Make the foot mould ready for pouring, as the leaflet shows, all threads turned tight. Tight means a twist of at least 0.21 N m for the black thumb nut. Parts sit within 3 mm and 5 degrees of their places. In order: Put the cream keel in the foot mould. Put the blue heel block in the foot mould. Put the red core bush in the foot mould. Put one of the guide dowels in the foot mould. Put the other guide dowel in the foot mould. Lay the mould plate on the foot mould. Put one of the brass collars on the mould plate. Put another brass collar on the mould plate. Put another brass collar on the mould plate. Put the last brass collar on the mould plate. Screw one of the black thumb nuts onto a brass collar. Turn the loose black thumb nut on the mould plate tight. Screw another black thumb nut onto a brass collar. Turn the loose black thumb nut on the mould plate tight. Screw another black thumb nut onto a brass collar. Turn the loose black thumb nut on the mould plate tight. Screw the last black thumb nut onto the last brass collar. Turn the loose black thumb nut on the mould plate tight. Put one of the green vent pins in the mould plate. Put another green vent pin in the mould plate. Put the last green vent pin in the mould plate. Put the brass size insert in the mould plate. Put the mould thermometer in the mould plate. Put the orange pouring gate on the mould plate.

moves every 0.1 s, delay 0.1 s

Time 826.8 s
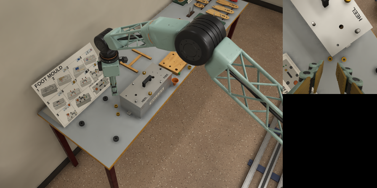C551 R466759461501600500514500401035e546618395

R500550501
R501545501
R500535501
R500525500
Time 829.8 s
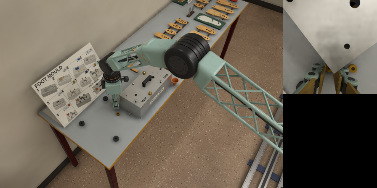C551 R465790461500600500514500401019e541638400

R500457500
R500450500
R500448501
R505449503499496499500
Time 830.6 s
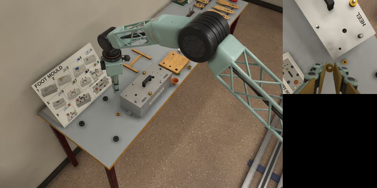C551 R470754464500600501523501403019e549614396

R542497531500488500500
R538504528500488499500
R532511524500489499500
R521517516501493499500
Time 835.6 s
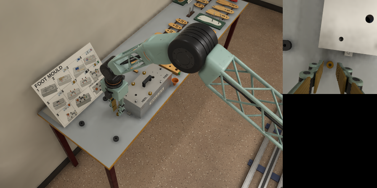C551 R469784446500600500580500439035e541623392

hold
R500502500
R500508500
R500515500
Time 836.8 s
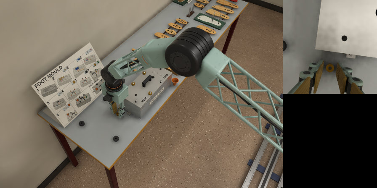C551 R469791446500600500580500440035e539628393

hold
hold
R500500500500500500475
hold
hold
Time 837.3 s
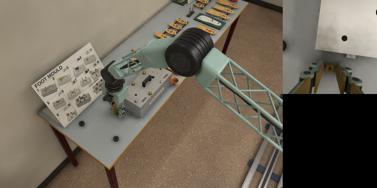C551 R469791446500600500580500439028e539628393

hold
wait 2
R500498500
R500488500
R500476500
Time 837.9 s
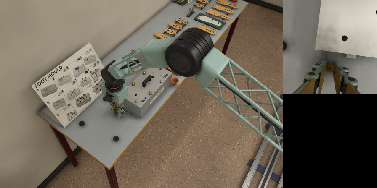C551 R469791446500600500580500440020e539628393

R500461500
R500452500
R500446500
R502445501499499499500
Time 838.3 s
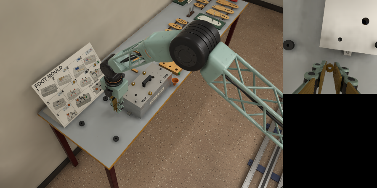C551 R469780447499600501580501440020e543618391

R512450507499494499500
R524457514499488499500
R536469522499484499500
R543479526499483499500
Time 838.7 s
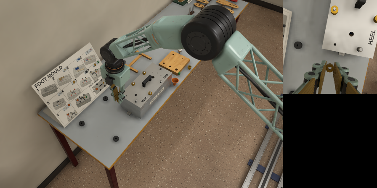C551 R473757449499600501584501446020e550604388

R547487528499482499500
R548490528500482499500
R548492529500483499500
R549495529500483499500
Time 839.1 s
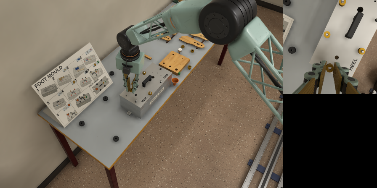C551 R492750460499600500595501470020e562596395

R549497529500483498500
R548498529500483498500
R548501529501483499500
R548506528501483499500
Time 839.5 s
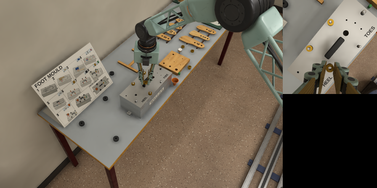C551 R512748472499600499600501494020e574592402

R543511525500484499500
R536516521500486499500
R524520515501490499500
R513519508501494499500
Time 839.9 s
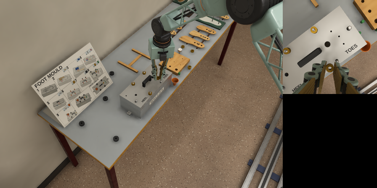C551 R529752483499600499599501517020e583592410

R504511502
R500504500501499499500
hold
hold
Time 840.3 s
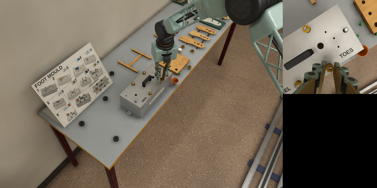C551 R533758485500600499598500522020e583595412

R500502500
R500503500
R500504500
R500504500
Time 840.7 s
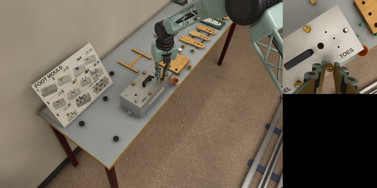C551 R532758485500600500598500522020e583595412

R500506500
R500508500
R500509500
R500508500
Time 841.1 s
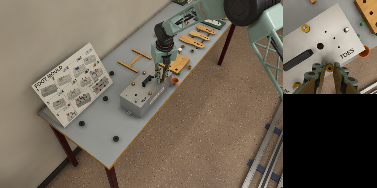C551 R532761485500600500598500522020e583597413

R500507500
R500505500
hold
R500501500
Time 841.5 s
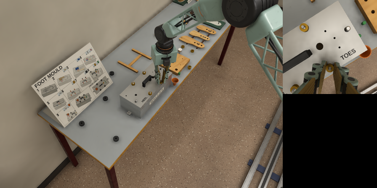C551 R532763485500600500598500522020e582598414

hold
hold
R500501500500500500510
hold
hold
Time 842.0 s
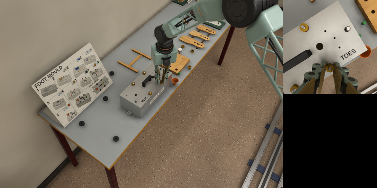C551 R532763485500600500598500522020e582598414

hold
hold
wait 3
R500488500
R499474499500499500500
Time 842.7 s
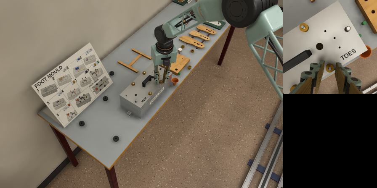C551 R532764485500600500598500522030e582599414

R496459495500494500500
R491456488500489500515
R480464476500484499500
R471476465500481499500
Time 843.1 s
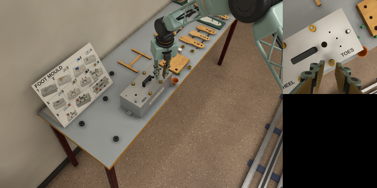C551 R531750483499600500595501530030e584590408

R464493458499480499500
R463502456499481499500
R464509455499481500500
R463514455499480500500
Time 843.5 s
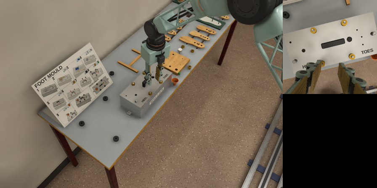C551 R518744467500600501584499554045e577584397

R464516456499480500500
R464518457499481500500
R465520458499481501500
R466520459499481501500
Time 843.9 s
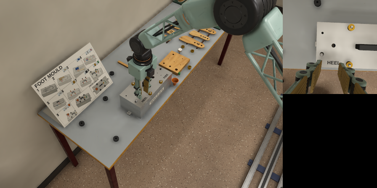C551 R503751449501600501566499575045e566586389

R466522458499481501500
R466523458499481501500
R466523459499480501500
R466524459499480501500
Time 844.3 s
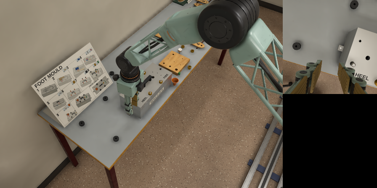C551 R489759431501600501543499590045e555591381

R467527460499481501500
R468529462499481501500
R471531466499482501500
R476531471499484502500
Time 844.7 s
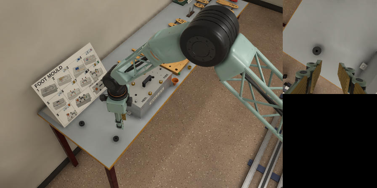C551 R476770415502600500516499599045e543599373

R484528480500488502500
R491522489500493502500
R497513496499497501500
R500504500499499501500
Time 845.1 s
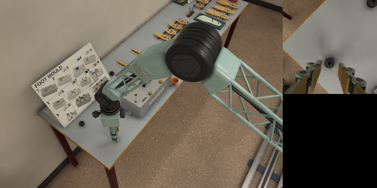C551 R468782406501600501498499600045e535607369

R500499501
hold
R500502500
R500508500500502500500
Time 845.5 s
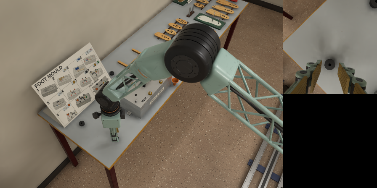C551 R468783406500600500497500600045e535608369

R500515500500503500500
R500517500
R500513500
R500508500
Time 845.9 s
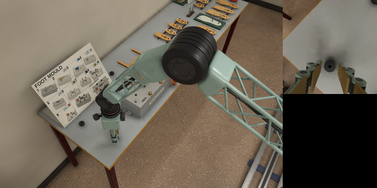C551 R468788406501600500500500600045e533612370

R500505500
R500504500
R500502500
R500502500
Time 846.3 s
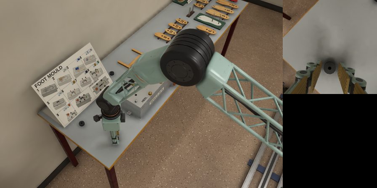C551 R468790406501600500500500600045e533613371

hold
hold
R500500500500500500475
hold
hold
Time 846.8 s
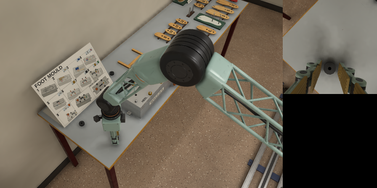C551 R468790406500600500500500600045e533614371

hold
hold
hold
R502494501500498500500
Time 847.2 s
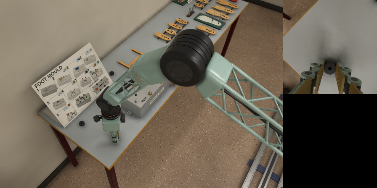C551 R468790406500600500500500600030e533614371

R504482504500495500500
R509470511500491501500
R516462520500486500500
R524462528499482499500
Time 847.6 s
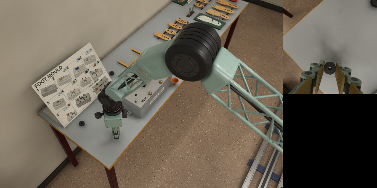C551 R471782408499600501490499600030e536608371

R529463534499480499500
R531466538500480499500
R533469539500480499500
R533471539500480499500
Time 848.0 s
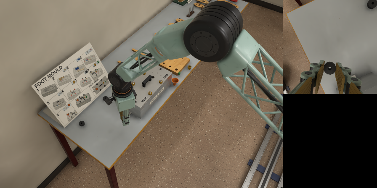C551 R482767423499600500463500593030e547597377

R534472540500480499500
R535473541501480498500
R535475541501480498500
R535478542501479499500
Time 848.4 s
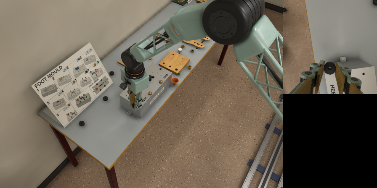C551 R496756439499600500438500578030e560589385

R536481543500479499500
R535490542500481499500
R532502538501482499500
R524514529501485499500
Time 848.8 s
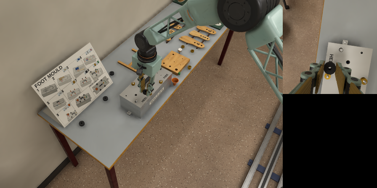C551 R511750456499600499418500557030e571586393

R514520517501490499500
R506518507502495499500
R501510501502498500500
hold
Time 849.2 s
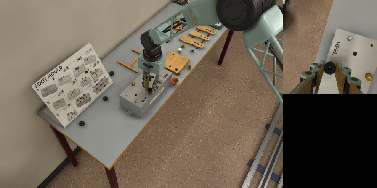C551 R516757463500600499411501546030e573590400

hold
hold
R500502500
R500503500
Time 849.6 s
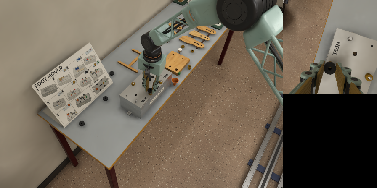C551 R516757463500600500411500546030e573590399

R500504500
R500504500
R499504500
R500504500
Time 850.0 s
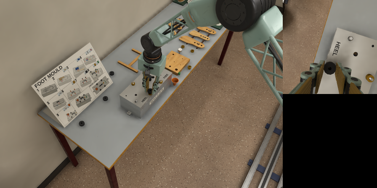C551 R516758463500600500411500546030e572591400

hold
hold
R500502500500515500500
R500502500500531500500
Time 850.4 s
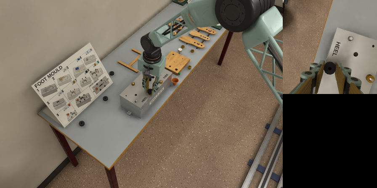C551 R516759463500600500412500547030e572591400

R500502500500541500500
R500502500500543500500
R500502500500543500500
R500502500500543500500
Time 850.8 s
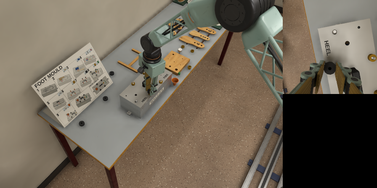C551 R516759463500600500451500587030e572591400

R500502500500543500500
R500502500500543500500
R500502500500543500500
R500502500500544500500
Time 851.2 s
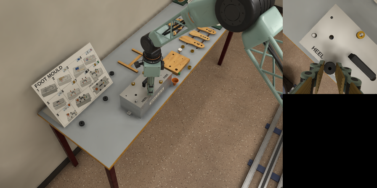C551 R516759463500600500509500600030e572591400

R500502500500543500500
R500502500500543500500
R500502500500543500500
R500502499500543500500
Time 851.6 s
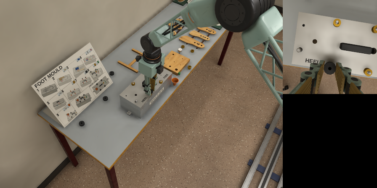C551 R516759463500600500565500576030e572591400

R500502499500543500500
R500502499500543500500
R500502500500544500500
R500502499500544500500
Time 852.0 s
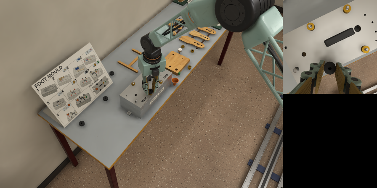C551 R516759463500600500594500533030e572591400

R500502499500543500500
R500502499500543500500
R500502499499543500500
R500502499500543500500
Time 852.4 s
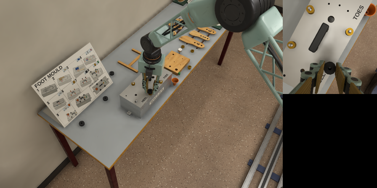C551 R516759463500600500594500465030e572591400

R500502499500543500500
R500502499500543500500
R500502500499543501500
R500502499500543501500
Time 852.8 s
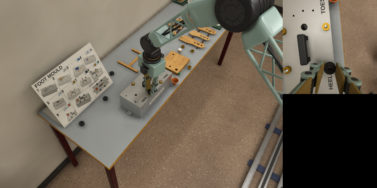C551 R516759463500600500557500418030e572592400

R500502500500543500500
R500502499500543500500
R500502500500543500500
R500502500500542500500
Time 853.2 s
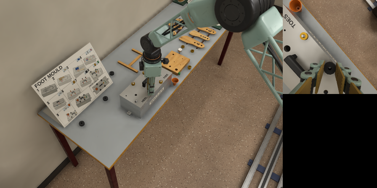C551 R516759463500600500500500400030e572592400

R500502500500539500500
R500502500500533501500
R500502500500525500500
R500502500500516500510
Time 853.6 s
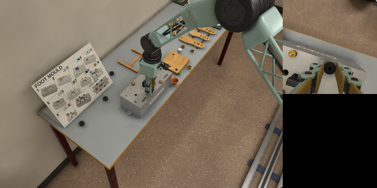C551 R516759463500600500451500413030e572592400

R500502500500508500509
hold
hold
hold
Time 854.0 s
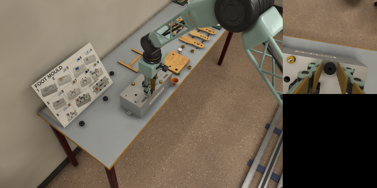C551 R516760463500600500442500419039e572592400

hold
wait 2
R499500500500492500500
R499500500500483500500
R500500500500471500500
